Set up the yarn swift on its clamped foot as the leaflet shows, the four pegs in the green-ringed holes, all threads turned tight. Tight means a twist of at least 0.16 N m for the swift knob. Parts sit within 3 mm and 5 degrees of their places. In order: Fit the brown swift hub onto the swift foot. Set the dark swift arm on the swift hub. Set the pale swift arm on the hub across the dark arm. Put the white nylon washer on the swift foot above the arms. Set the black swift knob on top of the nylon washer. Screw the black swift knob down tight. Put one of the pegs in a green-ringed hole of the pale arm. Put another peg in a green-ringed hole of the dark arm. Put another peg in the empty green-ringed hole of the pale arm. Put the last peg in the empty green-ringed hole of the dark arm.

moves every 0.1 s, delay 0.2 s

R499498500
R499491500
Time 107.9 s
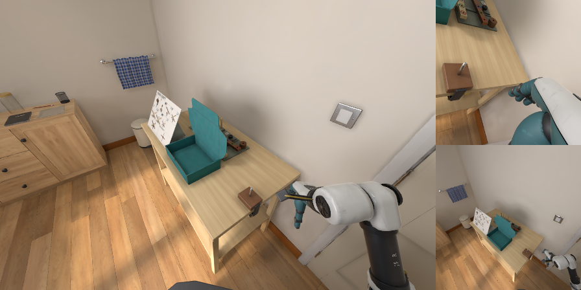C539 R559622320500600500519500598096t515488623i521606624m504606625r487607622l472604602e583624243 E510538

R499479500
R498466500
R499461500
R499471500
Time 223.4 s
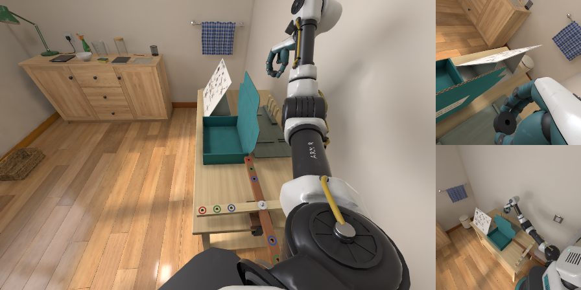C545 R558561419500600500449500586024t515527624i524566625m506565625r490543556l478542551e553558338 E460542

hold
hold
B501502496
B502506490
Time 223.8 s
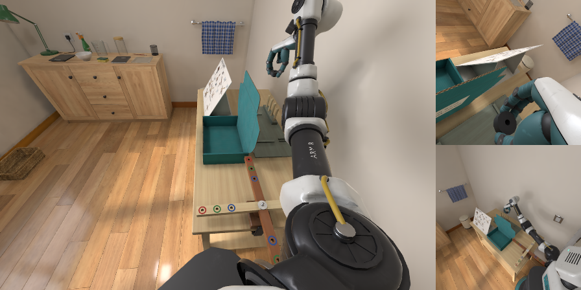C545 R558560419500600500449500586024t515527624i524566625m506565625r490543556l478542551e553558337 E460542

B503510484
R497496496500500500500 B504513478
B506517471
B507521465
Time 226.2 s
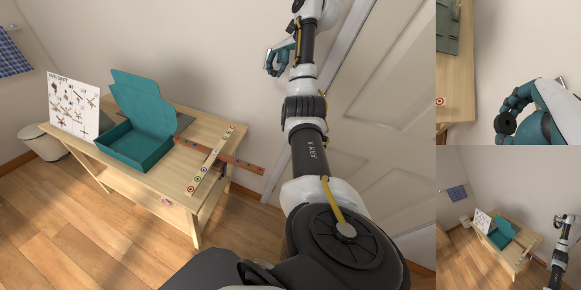C545 R558560419500600500449500586024t514526624i524566625m506565625r490543556l478542551e553557338 E460542

B517543425
B516542428
B515539432
B514538435
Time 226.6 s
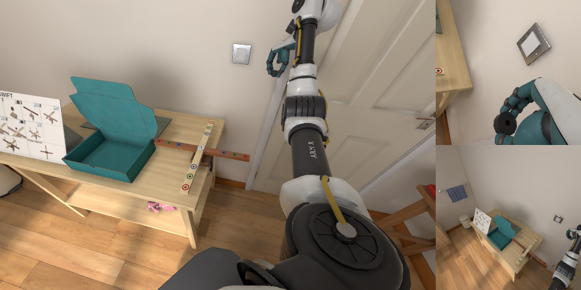C545 R558560419500600500449500586024t514526624i523566625m506565625r490543556l478542551e553557338 E460542

B513534441
B512532444
B511529448
B509526455
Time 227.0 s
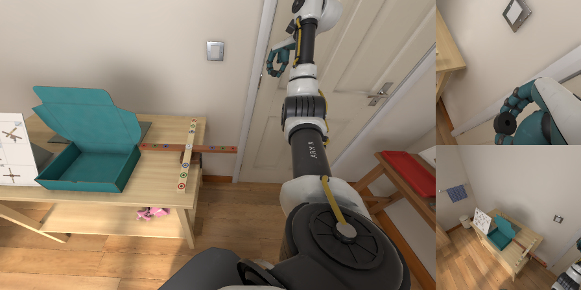C545 R558560419500600500449500586024t514526624i523566625m506565625r490543556l478542551e553557338 E460542

B508523462
B507519467
B506516472
B504512479
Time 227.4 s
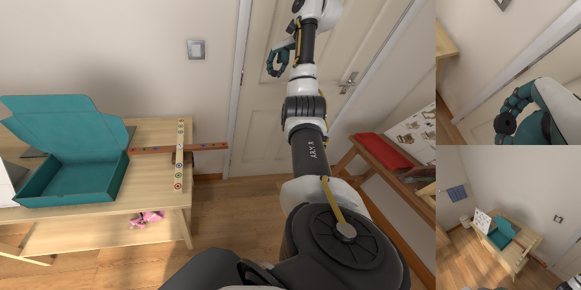C545 R558560419500600500449500586024t514526624i523566625m506565625r490543556l478542551e554557338 E460542

B503509486
B501504493
hold
hold
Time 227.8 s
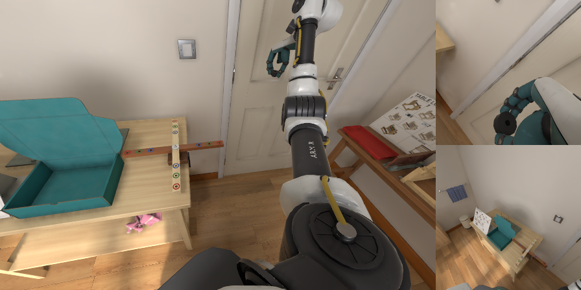C545 R558560419500600500449500586024t514526624i523566625m506565625r490543556l478542551e554557338 E460542

hold
hold
hold
R488507494500495500500
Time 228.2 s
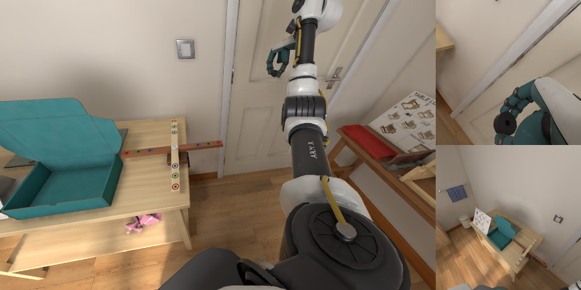C545 R558560419500600500449500586024t514526624i523566625m506565625r490543556l478542551e553557337 E460542

R476518491500489500500
R466527489500484500500
R459530489500482501500
R454531490500480501500
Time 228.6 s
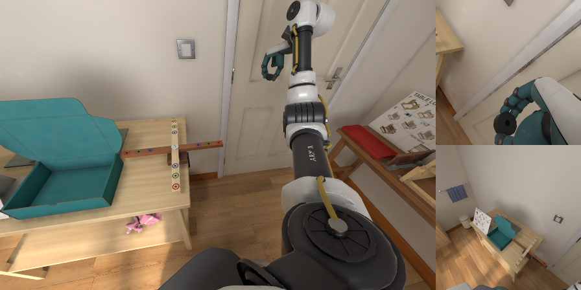C545 R552565418501600500441500581024t514526624i523566625m506565625r490543556l478542551e555562337 E460542

R452530491500480501500
R450530491500480501500
R450529492500480500500
R451528492499480500500
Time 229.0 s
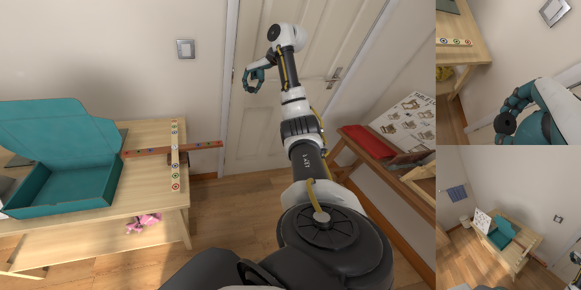C545 R531580414500600500419500559024t514526624i523566625m506565625r490543556l478542551e555573334 E460542

R450527492499480501500
R450526492500480501500t504527491
R451525491500481500500
R452524489500481500500
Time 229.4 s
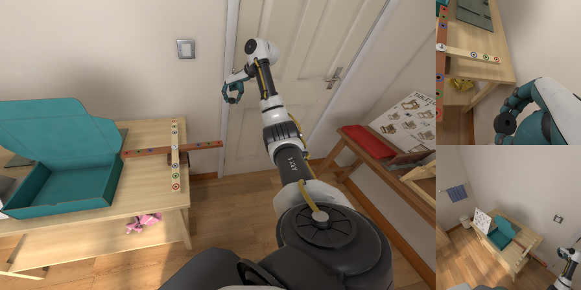C545 R511592412500600499406500534024t515526624i523566625m506565625r490543556l478542551e542579336 E460542

R452524488500480500500
R454523487500480500500
R455522485500481500500
R456521482500480500500
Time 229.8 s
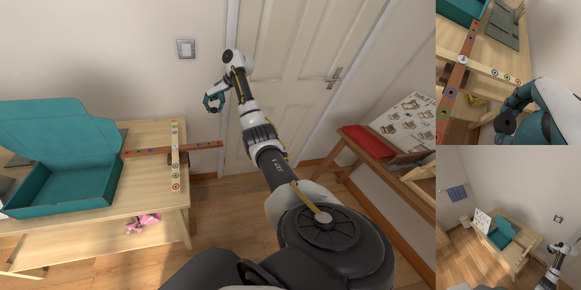C545 R492602408500600499400500507024t515526624i523566625m506565625r490543556l478542551e527581336 E460542

R457520481500480500500
R459520478500480500500
R461519476500481500500
R463519473500481500500
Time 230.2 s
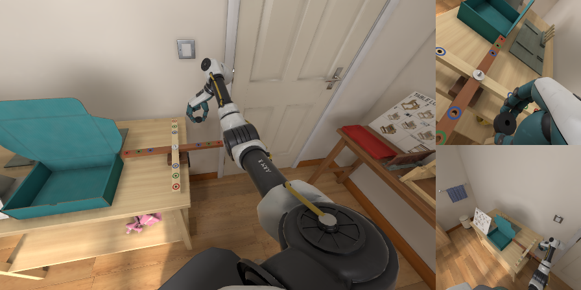C545 R475612401501600498402500479024t515526624i523566625m506565625r490543556l478542551e514581335 E460542

R465517471500481501500
R468516467500480500500
R470515466500481500500
R474513469500483500500
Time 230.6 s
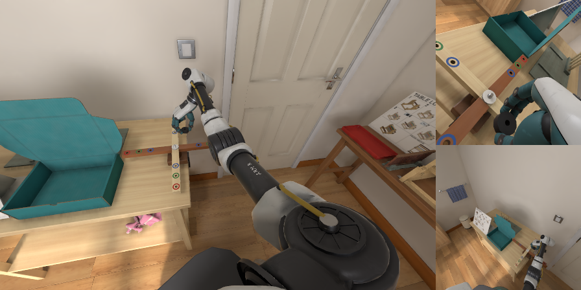C545 R460620390501600499411500453024t515526624i523566625m506565625r490543556l478542551e504584331 E460542

R479511473500486500500
R488505483500491500500
R496501492
hold
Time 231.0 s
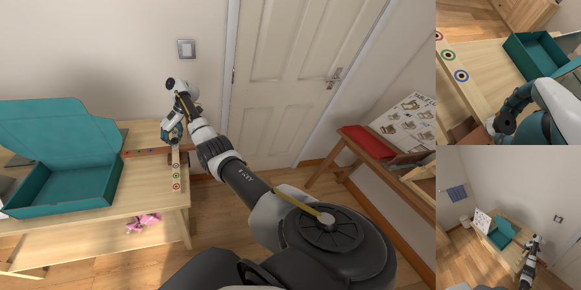C545 R452625381501600499422500438024t515526624i523566625m506565625r490543556l478542551e498587328 E460542

hold
hold
hold
hold
R500498499
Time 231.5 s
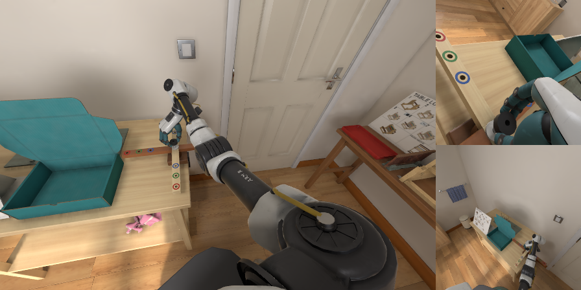C545 R452625380501600499423500437024t515526624i523566625m506565625r490543556l478542551e497587327 E460542

hold
Rm500489496
hold
hold
R501499499
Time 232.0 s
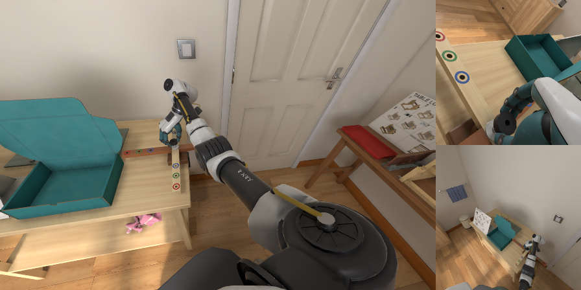C545 R452625381501600499423500437024t515526624i523566625m507565625r490543556l478542551e497587327 E460542

R501501500
R501504500
R501506500
R500505499t503526491
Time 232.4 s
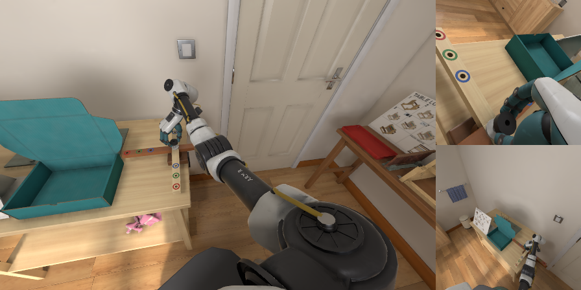C545 R452626381501600499423500437024t515526624i523566625m507565625r490543556l478542551e497586327 E460542

R500504498
hold
hold
hold
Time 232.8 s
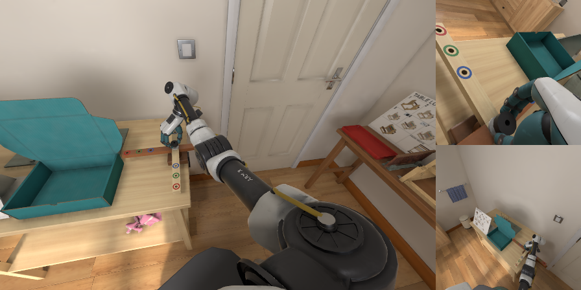C545 R452628381501600499423500437024t515526624i523566625m507565625r490543556l478542551e497587327 E460542

R501499499500513499500
R501499499500526499500
R501499499501532500500
R501499499501538499500
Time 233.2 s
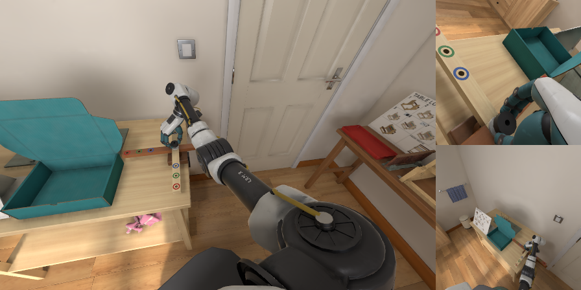C545 R452628381502600498413501450024t515526624i523566625m507565625r490543556l478542551e500593325 E460542

R501500499501548499500
R501500499501556499500
R501500498501560499500
R501500498501562499500
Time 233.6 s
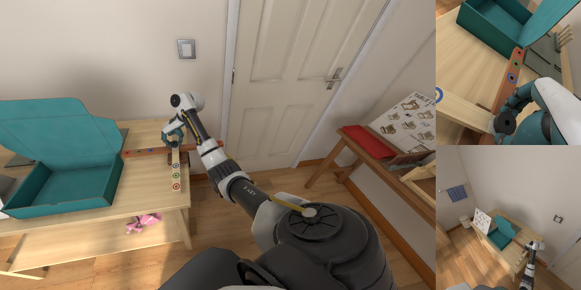C545 R452629381502600499401502510024t515526624i523566625m507565625r490543556l478542551e508609317 E460542

R500500498501561499500
R500500498501560499500
R501500498501561498500
R501500498501561498500
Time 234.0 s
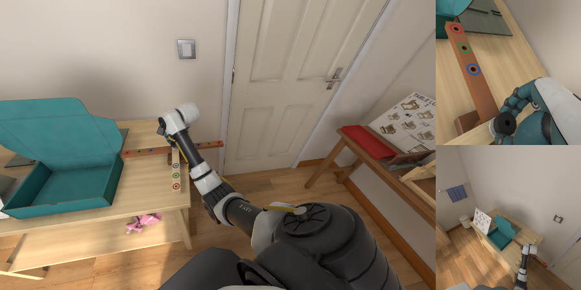C545 R452629382500600498441502581024t515526624i523566625m507565625r490543556l478542551e500617302 E460542

R500500498501561498500
R500500498500561498500
R500500498500560498500
R500500498501558497500
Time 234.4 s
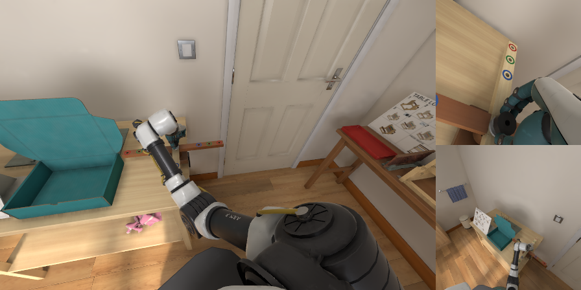C545 R452629382500600498522502598024t515526624i523566625m507565625r490543556l478542551e485613296 E460542

R500499498501554498500
R500499498500549498500
R500499498500532499500
R500499498500514499500
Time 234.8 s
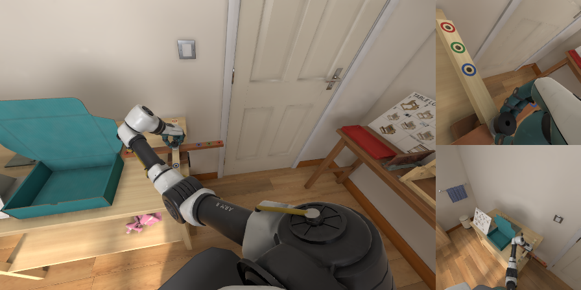C545 R452629381501600499582500557024t514526624i523565625m507565625r490543556l478542551e476598304 E460542

hold
hold
Rt504521494i498487496m500492497
Rt501508498i499495499m500497499
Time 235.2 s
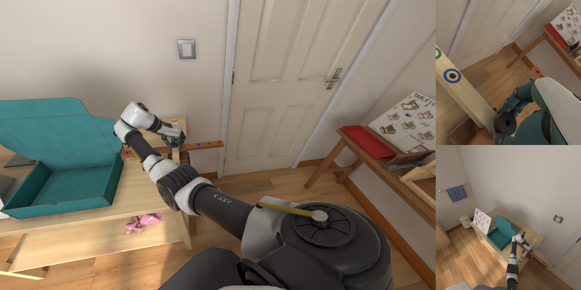C545 R452629381502600499589499546024t514526624i523566625m507565625r490543556l478542551e475595306 E460542

Rt500499500i500501500m500501500
Rt500497500i500503500m500503500
Rt500496500i500505500m500505500
R500499499
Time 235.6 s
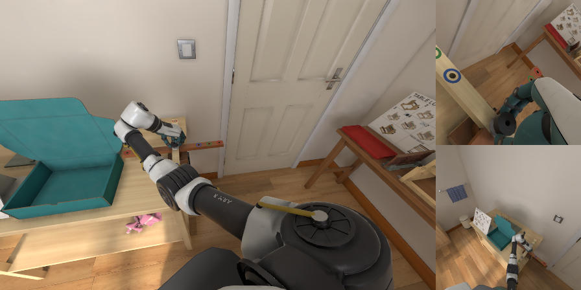C545 R452629381502600498589499546029t514524624i523568625m507567625r490543556l478542551e475595306 E460542

Ri500502500r500499502l500499501
Rr500500504l500499503
Rt500498500i500503500m500503500r500499503l501498506
R500496498501500501500r500498506
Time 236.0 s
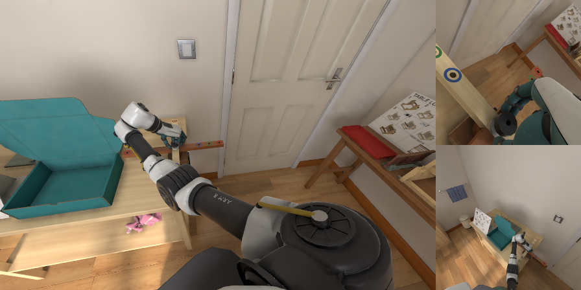C545 R452629381502600498589499546035t514521624i523571625m507571625r490542558l478541552e475595306 E460542

R500495498502498501500t501499500r500499505l500500502
R500496498501482501500r500499505l500500502
R499498499500462501500r500500502
R500499499500449501500r500500502
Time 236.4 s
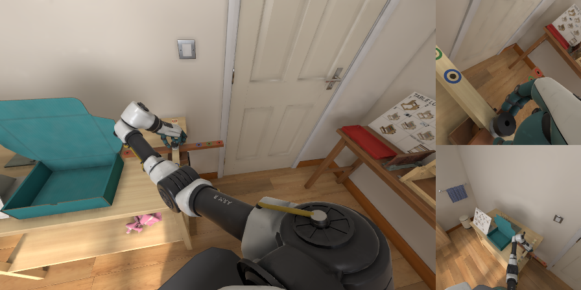C545 R452628381500600500584500554039t515520624i523574626m507574625r490540564l478540557e476598304 E460542

R501498498501443500500l501500502
R501498499501442500500
R500498499501441500500
R500498500500439500500
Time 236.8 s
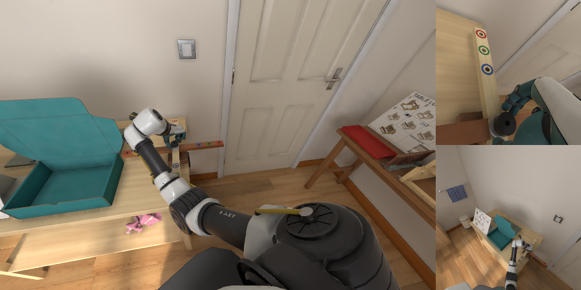C545 R452628381500600499525501597039t515520624i523574626m507574625r490540566l479539559e485613296 E460542

R500498499500440500500
R500498499500440500500
R500498499500440500500
R500498499500439501500
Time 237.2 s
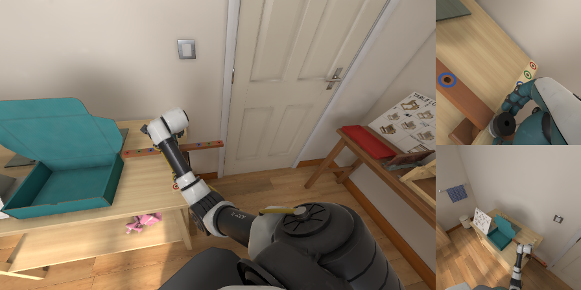C545 R452628381501600500445501583039t515520624i523574626m507574625r490540566l479539559e498618301 E460542

R500498499499439501500
R500498499499440500500
R500497499499440500500
R500497498499446501500
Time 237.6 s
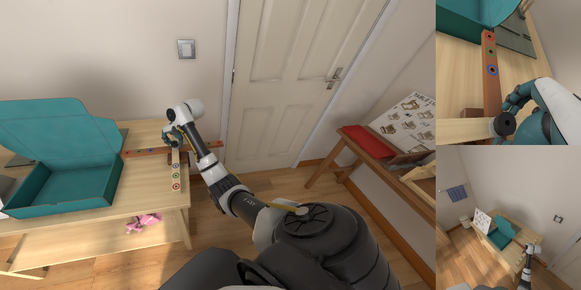C545 R452629381501600501401501514039t515520624i523574626m507574625r490540566l479539559e508610315 E460542

R500497498498455501500
R500497499499461500500
R500497498500468500500
R500497497500482500500
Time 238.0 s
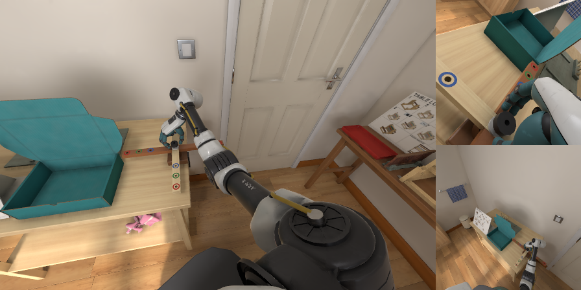C545 R452628381500600500413500450039t515520624i523574626m507574625r490540566l479539559e501594325 E460542

R501498498500494500500
hold
Rt500505500i500495500m499495500
R500498498
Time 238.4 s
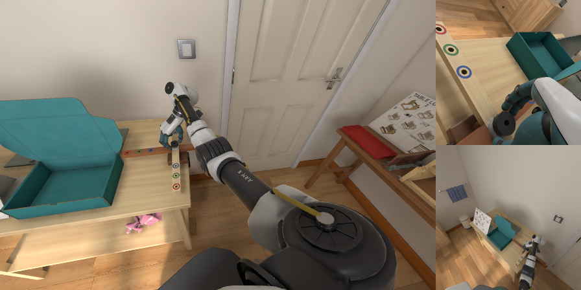C545 R452628381500600500423500436039t515520624i523574626m507574625r490540566l479539559e498588327 E460542

Ri500494500m500495500
Rt500503500i500494500m500495500
Rt500503500i500499500
Ri500497499m500498499
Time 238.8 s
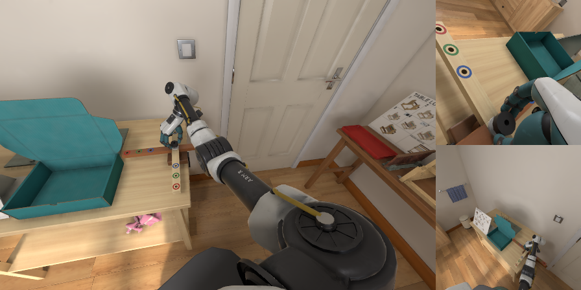C545 R452628381500600500423500437029t515524624i524568626m506567626r490540566l479539559e497588327 E460542

Rt501518495i499490497m500492496r500500498l500500498
Rt503530489i498483495m499486494r500500497
R501498498500505500500t503532488i498482494m499486494r500500497l501500497
R501498498500518500500i498482494m500485494r500500497
R500498498500530500500t503528490m500487495r500500497l501501498
R500498498501537500500t504526491i497484495m500488495r500500497l500500498
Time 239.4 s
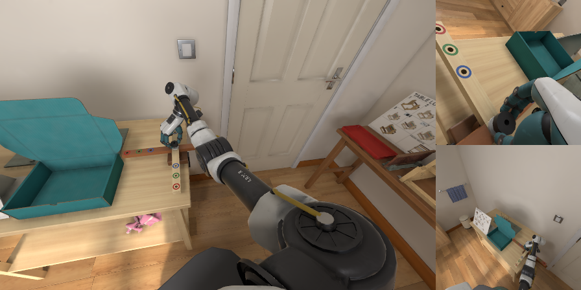C545 R452628381500600500419500441024t514527624i524567625m506565624r490540563l479539557e500592326 E460542

R500498498501545500500t505522493i497487497m499490497r500500497l500500498
R500498499500553500500t506519494i498489497m500491497r500500497l500500498
R500498498500558500500t505517495i498490497m500493497l500501498
R500499498500560500500t504514497i498491498m500494498r500501497l500501498
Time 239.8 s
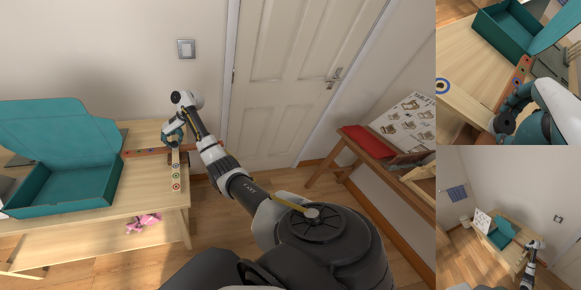C545 R452628381501600500400501493024t513527624i524567626m506565625r490540560l479540554e508608317 E460542

R500498498500560500500t504513497
R500498498500560500500t504513497l500501499
R499499498500561499500m500495499r500501499l500501499
R499499498500561499500m500495498
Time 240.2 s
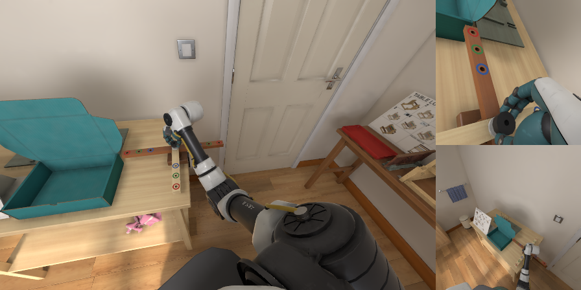C545 R452628381500600499421500561025t514526624i524567626m506566625r490541557l478541552e505617306 E460542

R499499498500560499500
R499499498500560498500r499502499
R499499498500560498500
R498499498500560498500t503515496
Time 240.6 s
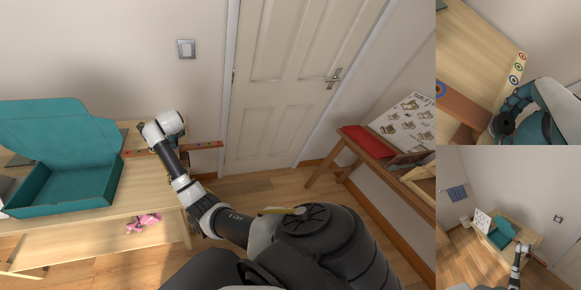C545 R452628382499600499503501600025t515526624i524567626m506565625r490542556l478542551e487614296 E460542

R498499498500557499500
R498498499500553499500
R499498499499538499500t505516496i499491497m500494498
R500498499499519499500t506516496
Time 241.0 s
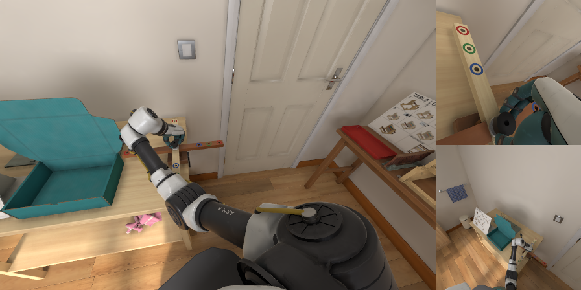C545 R452629381499600501574500567025t514526624i524566626m506565625r490543556l478542551e477601302 E460542

hold
Rt507518495i498490497m500493498
Rt507519495
Rt505514496i499492498m500495498
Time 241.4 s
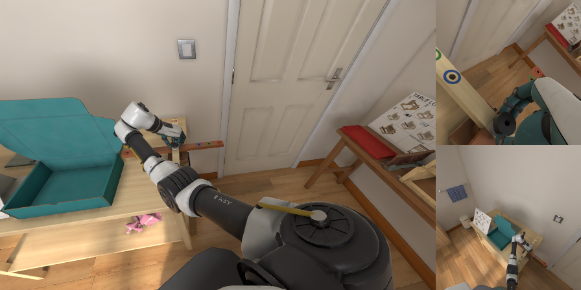C545 R452628381500600500589500546025t514526624i524566625m506565625r490543556l478542551e475596305 E460542

R499498499t501504499i500498499m500499499
Rt499499500i500501500m500502500
Rt500497500i500503500m500504500
Rt500497500i500503500
hold
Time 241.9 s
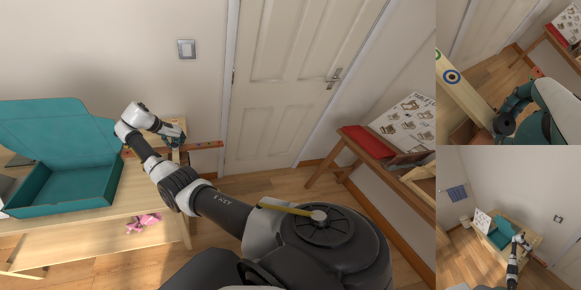C545 R452628381500600500589500546028t513524624i524568625m506567625r490543556l478542551e475596305 E460542

R500498498500495500500t500497500i500504500m500504500r500499502l500499501
R500498498500478500500t501497500i500504500m500504500r500498504l500498504
R500499498500461500500t501498500r501497505l501497504
R501499498500450500500r500499506l501499505
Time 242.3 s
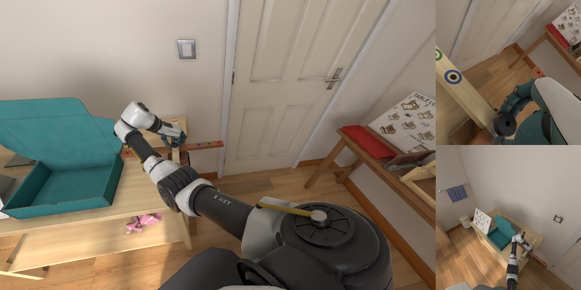C545 R452628381500600500586500551036t514521624i524572625m506571625r490542557l478541552e477599303 E460542

R501498498500444500500t501500500
R501498499500441500500r500501503l500501503
R500498499500440500500r500500502l500500502
R500498499501440500500r500500502
